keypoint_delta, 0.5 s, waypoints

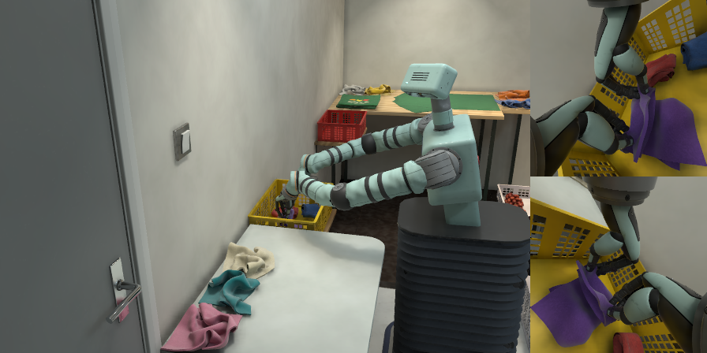R 71 886 1935, 2 100 1, -98 2 -17, 2, tips 13 34 104, 18 48 106, 3 50 104. L 45 892 1869, 2 100 -1, 71 -2 -70, 1, tips 14 -25 105, 18 -40 105, 3 -38 105. Base. Camera 997, -1 36 93, 100 3 0

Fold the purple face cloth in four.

R508441496485501497494499499t502520491i499485493m500495498 L509444489490502510496500503t502477492i497514493m501507496 B500500500
